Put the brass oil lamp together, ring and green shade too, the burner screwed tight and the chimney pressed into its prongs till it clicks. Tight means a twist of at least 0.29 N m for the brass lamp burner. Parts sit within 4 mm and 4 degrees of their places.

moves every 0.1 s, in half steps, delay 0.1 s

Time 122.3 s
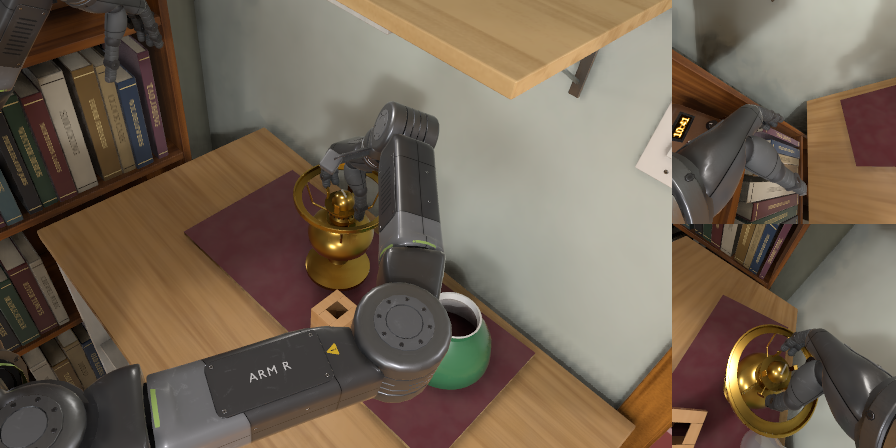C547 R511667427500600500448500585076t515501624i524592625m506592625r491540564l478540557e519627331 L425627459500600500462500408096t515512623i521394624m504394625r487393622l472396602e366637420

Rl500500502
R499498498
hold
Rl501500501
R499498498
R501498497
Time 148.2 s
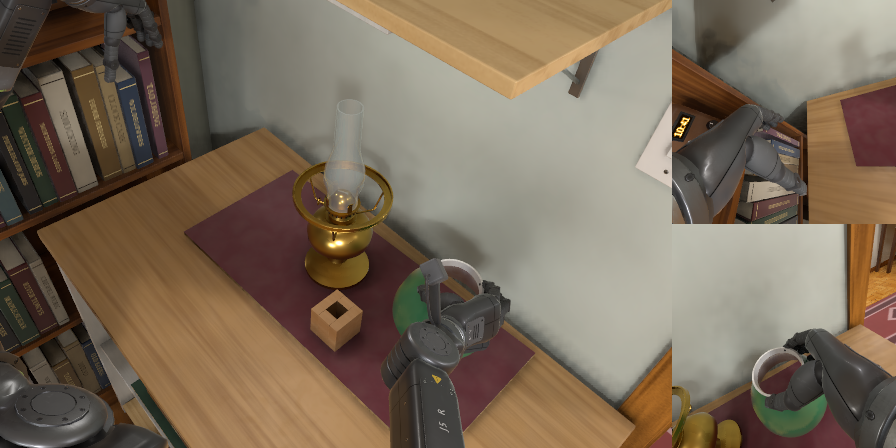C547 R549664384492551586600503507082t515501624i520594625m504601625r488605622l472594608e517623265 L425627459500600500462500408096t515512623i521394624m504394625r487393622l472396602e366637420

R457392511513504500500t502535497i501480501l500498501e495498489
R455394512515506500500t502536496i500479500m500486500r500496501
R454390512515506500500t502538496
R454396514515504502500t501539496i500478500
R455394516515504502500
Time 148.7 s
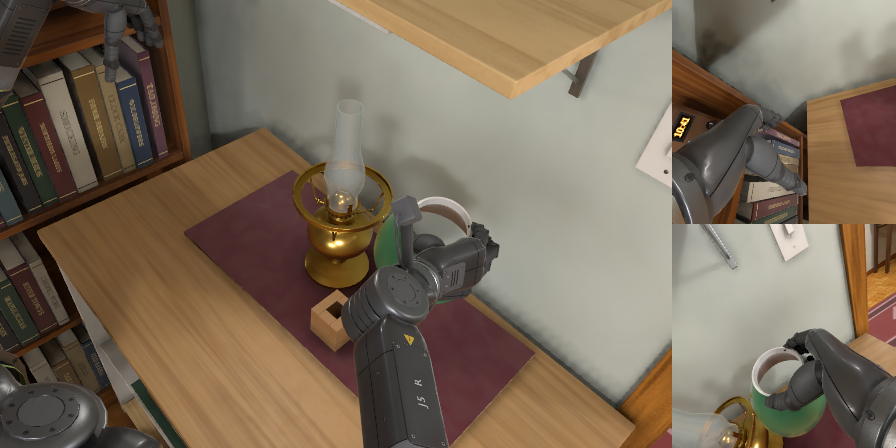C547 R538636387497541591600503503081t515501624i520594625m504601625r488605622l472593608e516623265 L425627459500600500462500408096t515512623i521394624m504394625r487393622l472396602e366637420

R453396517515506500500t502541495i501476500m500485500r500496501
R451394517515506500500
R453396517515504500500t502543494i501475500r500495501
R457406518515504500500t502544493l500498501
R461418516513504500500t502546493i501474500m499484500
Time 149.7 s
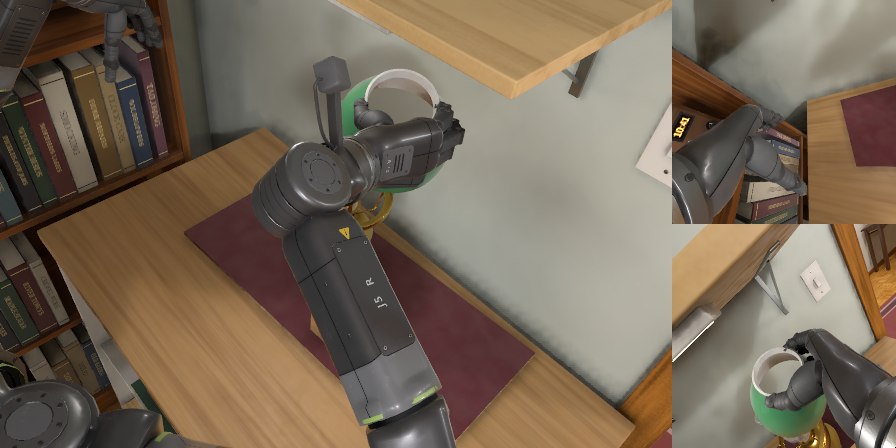C547 R523601394503525597600503496081t515502624i520594625m504601625r488605622l472593608e523626286 L425627459500600500462500408096t515512623i521394624m504394625r487393622l472396602e366637420

hold
R496496499502500499500
R496496501
R492500509
R486502521498500501500
R473506542496500499500
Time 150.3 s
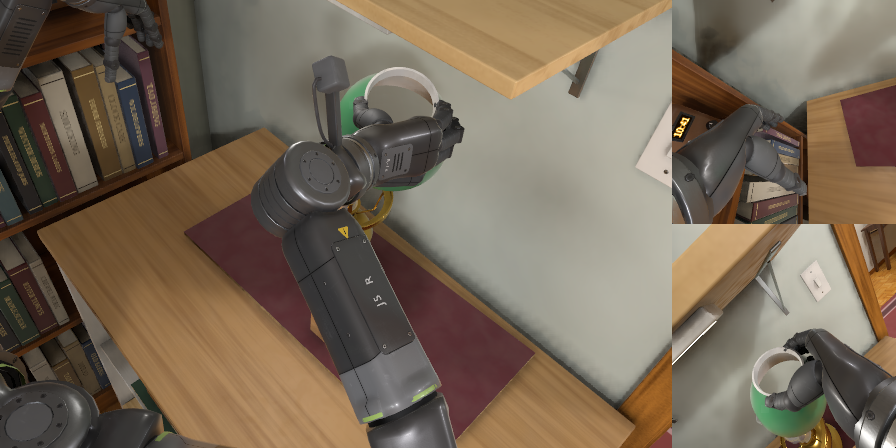C547 R522601395503525597600503496081t515502624i520594625m504601625r488605622l472593608e524626289 L425627459500600500462500408096t515512623i521394624m504394625r487393622l472396602e366637420

R465510561495500497500e509506581
R460514573494500495500e503500591
R457516578492500496500
R461518575493500498500
R467524569491500499500
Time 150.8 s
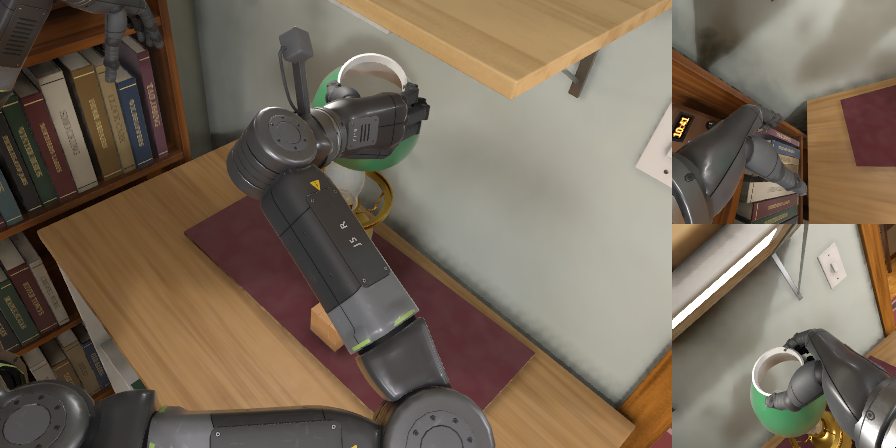C547 R512606415503531595600501496081t515502624i520594625m504601625r488605622l472593608e524628313 L425627460500600500462500408096t515512623i521394624m504394625r487393622l472396602e366637420

R481532558485500498500
R493542544477500501500i502471499l500499500
R497552524471500501500
R497562511465500501500t501548491l500501499
R497568503463500501500e497500516
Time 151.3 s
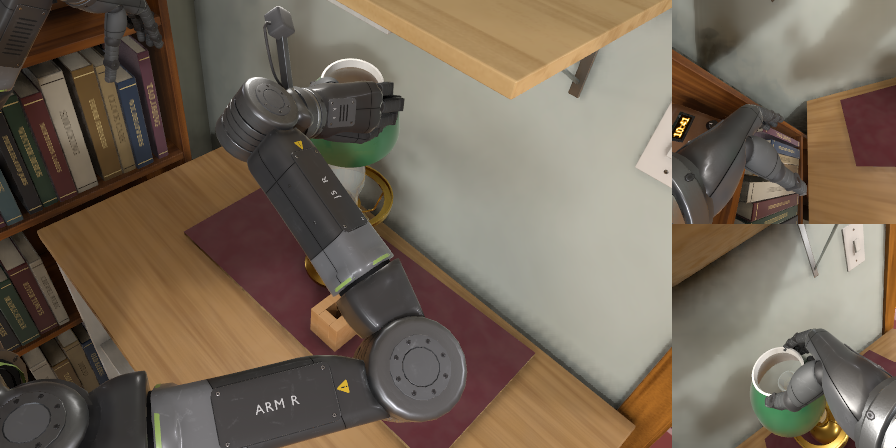C547 R510619425504549587600500496081t515502624i521594625m504601625r488605622l472593608e521629325 L425627459500600500462500408096t515512623i521394624m504394625r487393622l472396602e367637420

R496570501465500502500e496500514
R497568499480500502500t502548492r499495501l500499501e499512503
R497566499492500500500
R497552497
R497530497
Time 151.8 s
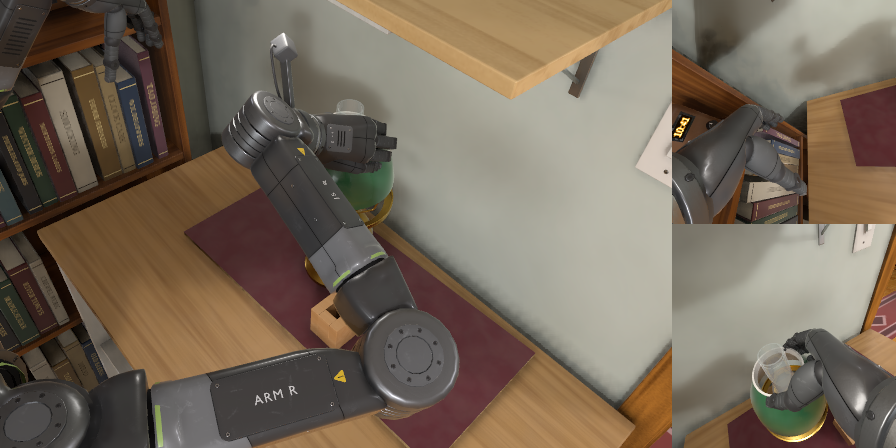C547 R510638425503566575600500496081t514502624i521594625m505601625r488605622l472593608e521633326 L425627459500600500462500408096t515512623i521394624m504394625r487393622l472396602e367637420

R497514499t503548492l500498501
R497500499
hold
hold
R497500497
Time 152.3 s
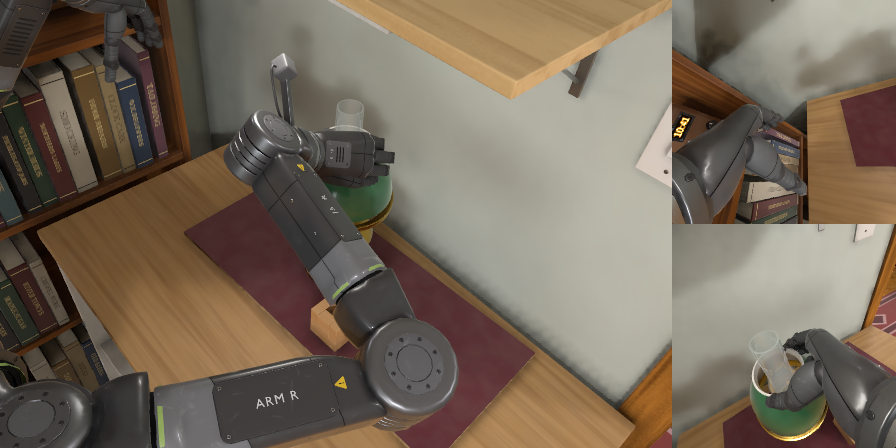C547 R510641425503566575600500496081t514502624i521594625m505601625r488605622l472593608e521634325 L425627459500600500462500408096t515512623i521394624m504394625r487393622l472396602e367637420

R495506497
R495512497
R496512499
R497510499
R497506499498500501500
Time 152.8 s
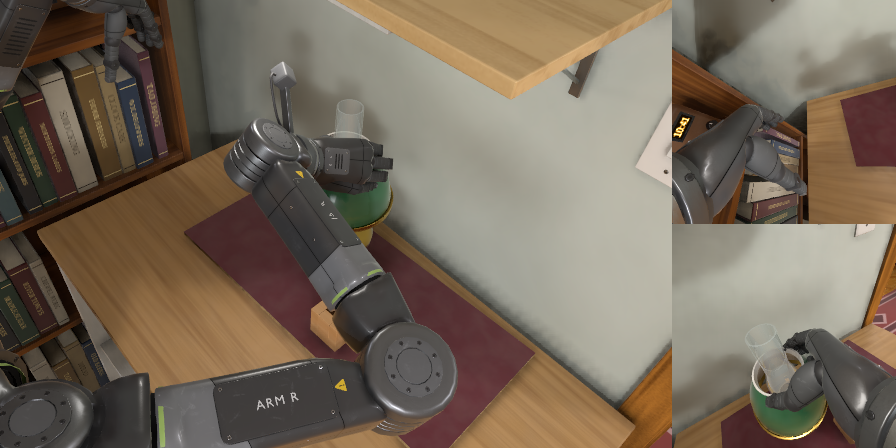C547 R510645425503566575600500496081t514502624i521594625m505601625r488605622l472593608e521635325 L425627459500600500462500408096t515512623i521394624m504394625r487393622l472396602e367637420

R497502499
Rt504548491
hold
R497496499
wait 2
Rt501537496i501478500m498487500r500497501
Rt500513501i500493501m499496501r500499500l500499500
R497494499t500499500i500501500m500501500r500501500l500501500
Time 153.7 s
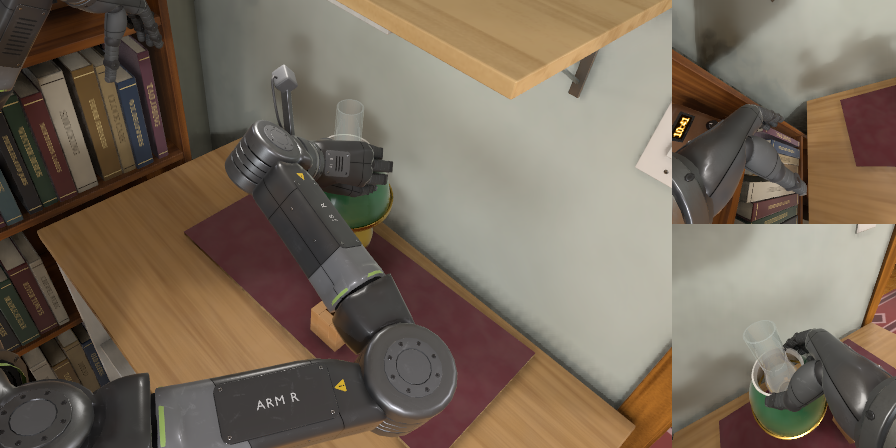C547 R510646425503566575600500496082t515501624i521595625m504601625r488605622l472592608e521635325 L425627459500600500462500408096t515512623i521394624m504394625r487393622l472396602e367637420

Rt500499500i500501500r500501500l500502499
Rt500499500i501502500m500502500
Rt501499500i500502500m500503500l500503499
Rt501495500i500505500m500505500l500505498
Rt501488499i500506500m500503500r500501500l500509496
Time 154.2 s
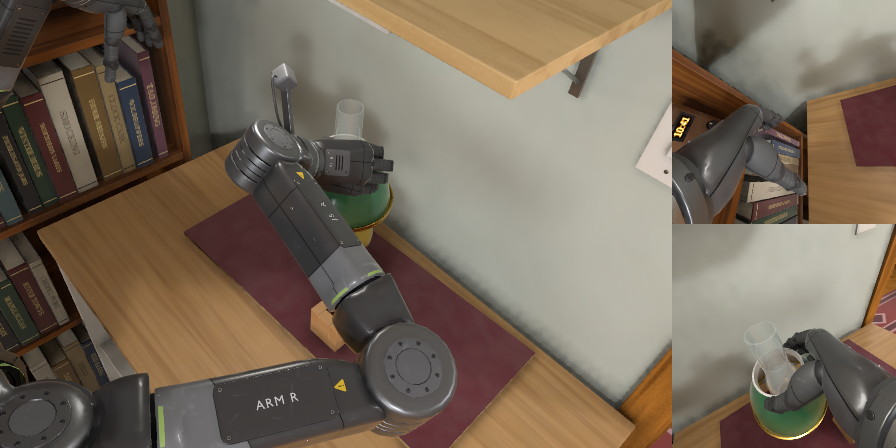C547 R510645425503566575600500496091t515497624i521600625m504605625r488606622l472597606e521635325 L425627459500600500462500408096t515512623i521394624m504394625r487393622l472396602e367637420

Ri500506499l500508496
Rt500494499
hold
Rt500501501
hold
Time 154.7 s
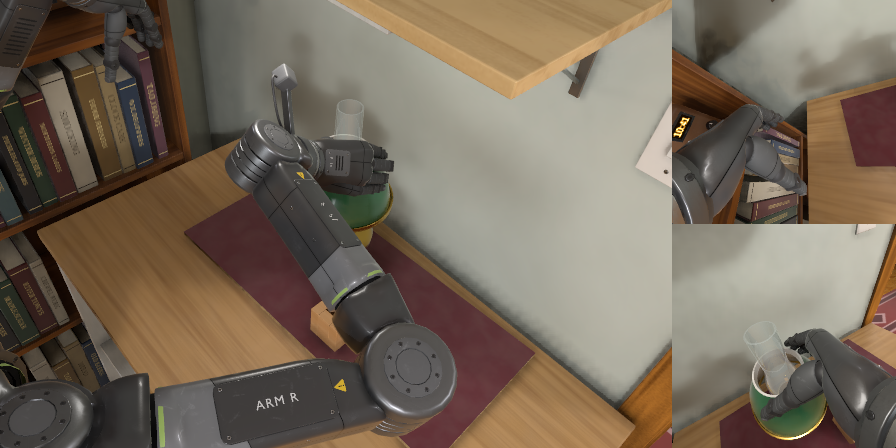C547 R510645425503566575600500496096t516488623i521605624m504606625r488607622l472604602e521635325 L425627459500600500462500408096t515512623i521394624m504394625r487393622l472396602e367637420

R497496497t500501500
R497488490
R495478478
R494460460
R490444442e511472463
R482438422
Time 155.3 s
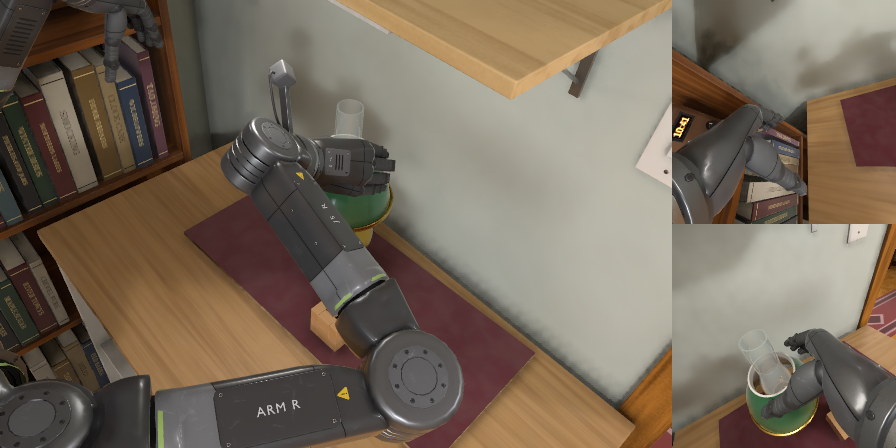C547 R509638417503566575600500496096t515488623i521605624m504606625r488607622l472604602e522632320 L425627459500600500462500408096t515512623i521394624m504394625r487393622l472396602e367637420

R470446411
R461462414
R457476423
R466488444
R477492465
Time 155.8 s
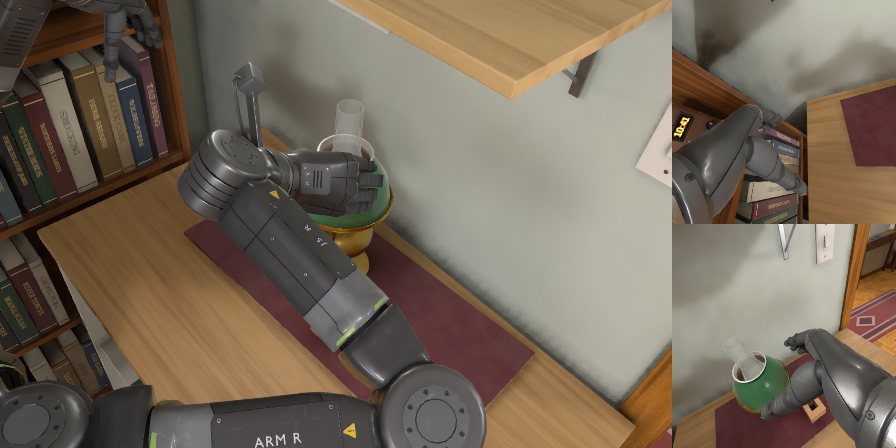C547 R501630397503566575600500496096t515488623i521605624m504606625r488607622l472604602e524628310 L425627459500600500462500408096t515512623i521394624m504394625r487393622l472396602e367637420

R487494485
hold
R496498499
hold
hold
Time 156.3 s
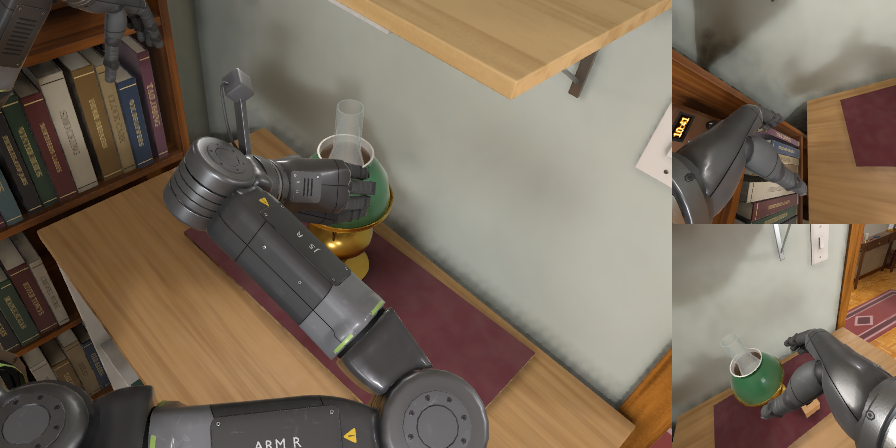C547 R500629395503566575600500496096t515488623i521605624m504606625r488607622l472604602e524628310 L425627459500600500462500408096t515512623i521394624m504394625r487393622l472396602e367637420

hold
hold
hold
hold
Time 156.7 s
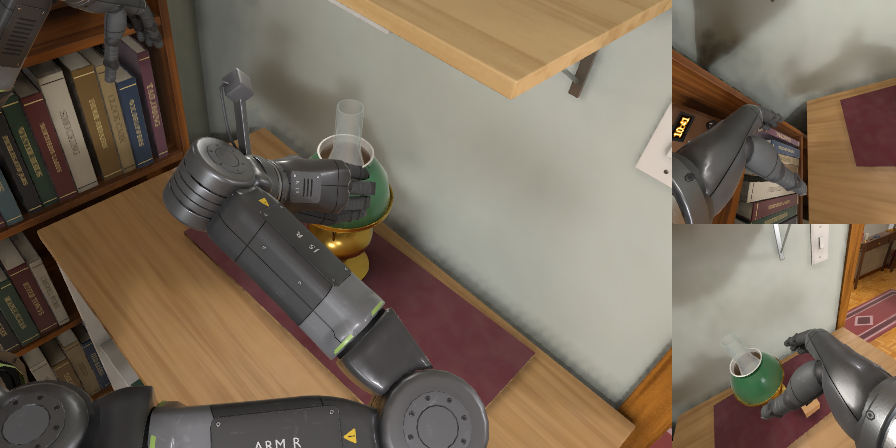C547 R500629395503566575600500496096t515488623i521605624m504606625r488607622l472604602e524628310 L425627459500600500462500408096t515512623i521394624m504394625r487393622l472396602e367637420

hold
hold
hold
hold
hold
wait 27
done
